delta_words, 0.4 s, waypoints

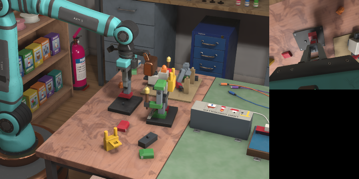R -33 834 1606, 0 100 0, 40 0 92, 23. Camera 937, 0 48 88, 100 0 0

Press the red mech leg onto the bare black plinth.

R right 1 down 3 tipaway 0 close 23
